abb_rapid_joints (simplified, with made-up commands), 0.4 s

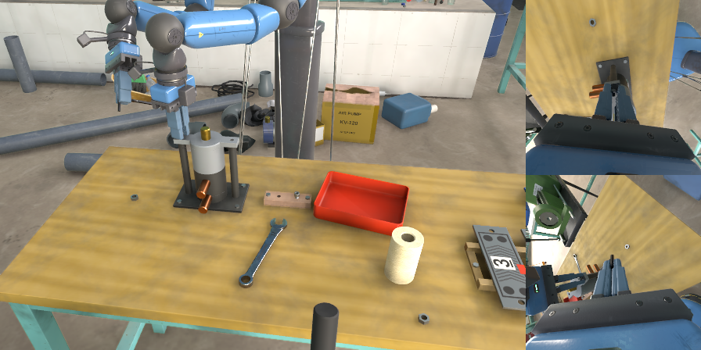R joints 3 9 105 22 -79 -160, 608 -162 225, 58 34 -74, -18 -84 -52, 5. L joints -21 41 57 0 -99 107, 628 9 184, 0 0 -100, -100 6 0, 12. Torso joints 831. Base. Camera 1307 555 662, -73 -36 -58, -43 90 -2
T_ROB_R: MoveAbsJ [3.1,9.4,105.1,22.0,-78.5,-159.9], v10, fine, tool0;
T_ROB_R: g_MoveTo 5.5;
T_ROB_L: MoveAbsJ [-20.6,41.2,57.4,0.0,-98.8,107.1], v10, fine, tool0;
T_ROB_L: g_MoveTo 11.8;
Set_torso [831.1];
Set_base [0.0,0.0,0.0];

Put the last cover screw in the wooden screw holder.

T_ROB_R: g_MoveTo 0.0;
T_ROB_L: MoveAbsJ [-20.7,40.9,57.9,-0.3,-98.8,153.9], v10, fine, tool0;
T_ROB_L: g_MoveTo 0.0;
Set_base [-0.1,-0.1,0.0];
